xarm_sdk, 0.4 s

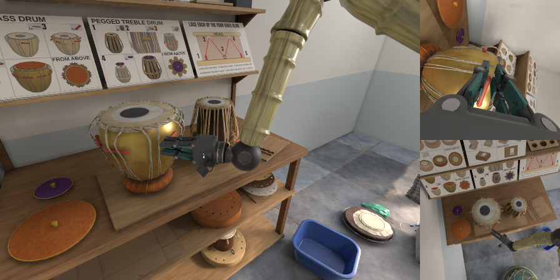R 822 -174 270, 98 20 -1, 0 5 100, 14. Base. Camera 471 279 581, 38 -80 -46, -90 -43 1
arm.set_servo_cartesian([822.1, -173.9, 270.4, 90.7, 3.0, 101.6])
arm.set_gripper_position(104)
base.move(0.0, 0.0, 0.0)

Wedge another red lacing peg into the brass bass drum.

arm.set_servo_cartesian([831.4, -216.2, 270.0, 90.8, 3.2, 101.6])
arm.set_gripper_position(0)
